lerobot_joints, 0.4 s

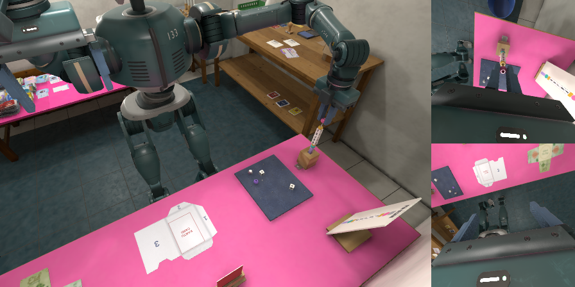R joints 151 34 -122 81 -44 106 -141, 416 -221 487, 0 0 -100, 0 -100 0, 110. L joints 118 61 -119 88 -77 87 -65, 484 387 221, 0 0 -100, 100 2 0, 15. Torso joints 377. Base. Camera 817 -159 702, -61 31 -73, 47 88 -3
{"right_j1.pos": 151.5, "right_j2.pos": 34.3, "right_j3.pos": -122.2, "right_j4.pos": 81.5, "right_j5.pos": -43.9, "right_j6.pos": 105.7, "right_j7.pos": -140.9, "right_grip.pos": 100, "left_j1.pos": 117.9, "left_j2.pos": 60.6, "left_j3.pos": -118.6, "left_j4.pos": 88.4, "left_j5.pos": -76.8, "left_j6.pos": 86.7, "left_j7.pos": -64.9, "left_grip.pos": 14, "t1.pos": 376.6, "forward.pos": 0.0, "left.pos": 0.0, "turn_left.pos": 0.0}

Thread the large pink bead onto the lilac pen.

{"right_j1.pos": 151.5, "right_j2.pos": 34.3, "right_j3.pos": -122.2, "right_j4.pos": 81.5, "right_j5.pos": -43.9, "right_j6.pos": 105.7, "right_j7.pos": -140.8, "right_grip.pos": 100, "left_j1.pos": 115.9, "left_j2.pos": 61.2, "left_j3.pos": -119.0, "left_j4.pos": 89.5, "left_j5.pos": -77.9, "left_j6.pos": 84.3, "left_j7.pos": -64.4, "left_grip.pos": 10, "t1.pos": 376.7, "forward.pos": 0.0, "left.pos": 0.0, "turn_left.pos": 0.0}
